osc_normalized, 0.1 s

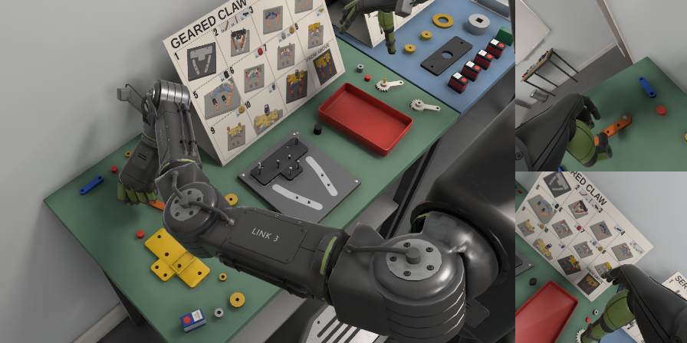R 461 -279 182, -1 0 -100, 99 17 -1, 96, tips 15 -12 123, 21 106 124, 4 106 125, -13 107 122, -28 104 102. L 577 266 30, 0 1 -100, 21 -98 -1, 14, tips 17 -26 106, 17 -68 107, 6 -44 74, -10 -40 66, -21 -39 59. Base. Camera 16 492 915, 40 -40 -82, -70 -71 0

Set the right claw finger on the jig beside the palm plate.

[0.000, 0.000, 0.000, 0.000, 0.000, 0.000, -1.00, 0.000, 0.000, 0.000, 0.000, 0.000, 0.000, 0.000, 0.000, 0.000, 0.000, 0.000, 0.000, 0.000, 0.000, 0.000, 0.001, 0.000, -0.019, 0.000, 0.000, 0.000, 0.70, 0.000, 0.000, 0.000, 0.000, 0.000, 0.000, 0.000, 0.000, 0.000, 0.000, 0.000, 0.000, 0.000, 0.000, 0.000, 0.000, 0.000, 0.000]
